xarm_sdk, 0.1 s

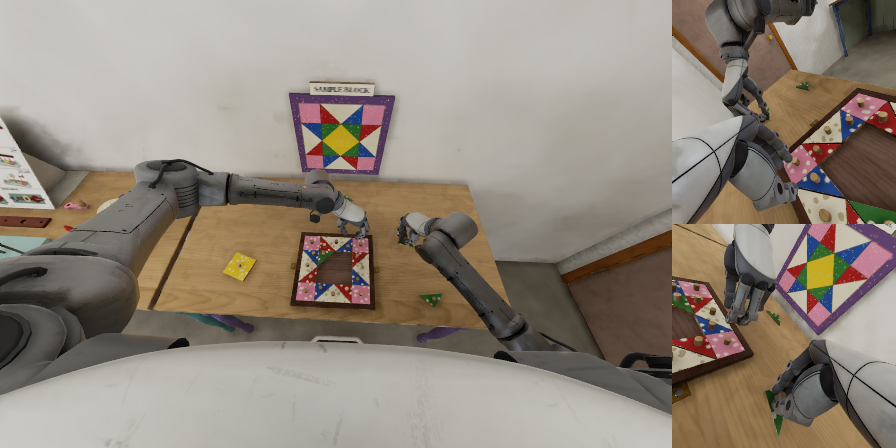R 512 -224 876, 0 -1 -100, 90 43 0, 4, tips 17 39 134, 26 58 136, 6 60 135, -11 46 62. L 525 -38 875, -1 0 -100, 16 99 0, 27, tips 15 -29 134, 26 -72 135, 7 -72 135, -11 -44 71. Base. Head 2 57. Camera 125 1 1557, 54 2 -84, 4 -100 0
right.set_servo_cartesian([511.8, -223.9, 876.4, -179.8, 0.4, 115.3])
right.set_gripper_position(30)
right.move_thumb(16.7, 39.4, 134.0)
right.move_index(25.6, 58.4, 135.6)
right.move_middle(6.4, 60.0, 135.1)
right.move_ring(-11.1, 45.9, 62.2)
left.set_servo_cartesian([524.7, -38.4, 874.9, -179.9, -0.7, 171.0])
left.set_gripper_position(223)
left.move_thumb(15.0, -29.0, 133.9)
left.move_index(25.6, -72.5, 135.1)
left.move_middle(7.2, -72.4, 134.8)
left.move_ring(-10.6, -43.7, 71.1)
base.move(0.0, 0.0, 0.0)
head.move(2.1, 57.1)

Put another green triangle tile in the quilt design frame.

right.set_servo_cartesian([488.8, -172.6, 876.4, -180.0, -0.1, 117.2])
right.set_gripper_position(0)
right.move_thumb(15.7, 46.3, 132.0)
right.move_index(24.4, 54.1, 134.0)
right.move_middle(6.4, 57.1, 133.9)
right.move_ring(-11.1, 45.9, 62.1)
left.set_servo_cartesian([553.7, -33.7, 874.1, -180.0, -0.7, 178.5])
left.set_gripper_position(225)
left.move_thumb(15.1, -28.4, 133.9)
left.move_index(25.3, -72.2, 135.3)
left.move_middle(7.1, -72.5, 134.8)
left.move_ring(-10.6, -43.8, 70.7)
head.move(2.0, 57.0)
